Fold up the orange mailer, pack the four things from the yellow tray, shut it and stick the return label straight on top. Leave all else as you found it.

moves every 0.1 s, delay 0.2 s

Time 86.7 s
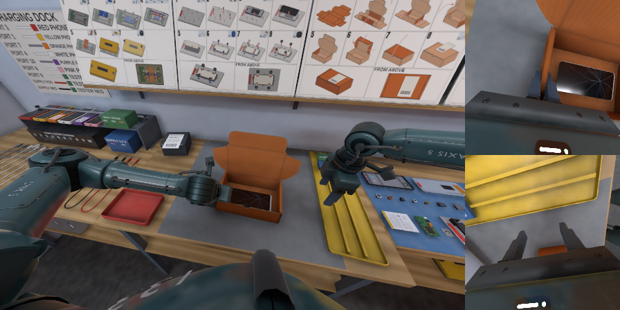C540 R577603327502600508476508403066e622527266 L489618337513582556597499478009e408561309

R534506554505500498500
R533505555505500498500e480509527
R533505555505500498500
R532507555506500499500
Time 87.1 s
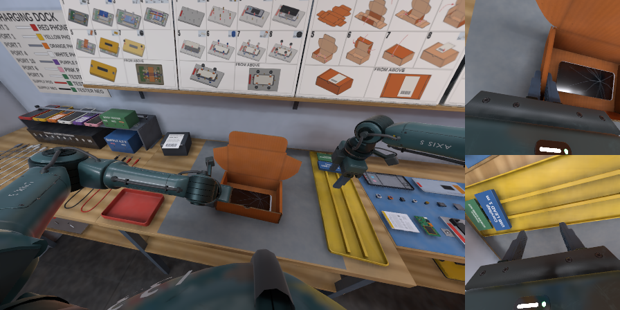C540 R594605346503599514476514404066e619531271 L489618337513582556597499478009e408561309

R528515548506500499500
R523522540505501499500
R513518525
R503508511502500499500
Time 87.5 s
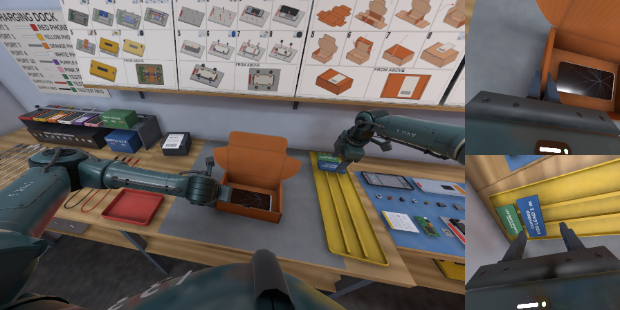C540 R608609367505598520476521405066e608538283 L489619337513582556597499478009e408561309

hold
hold
hold
hold
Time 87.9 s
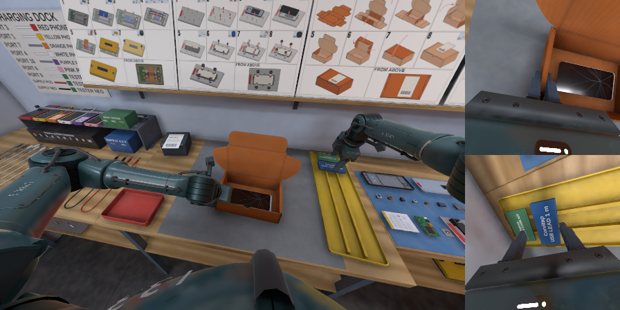C540 R612614373506597523476524406066e601544288 L489619337513582556597499478009e408561309

R500508498500500500493
R500516497
R500521496
R500519497
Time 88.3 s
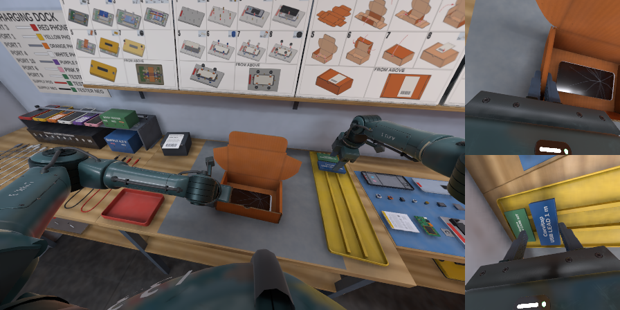C540 R612617373506597523476524406059e601546288 L489619337513582556597499478009e408561309

R500512498
hold
R499500500
R500500500500501500486
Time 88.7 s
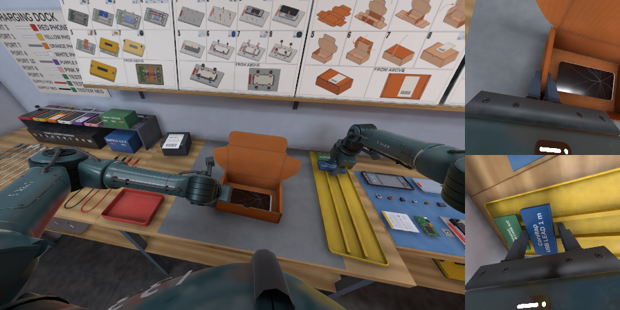C540 R612622372506597523476524406059e601548287 L489619337513582556597499478009e408561309

hold
R500500500500500500500
hold
hold
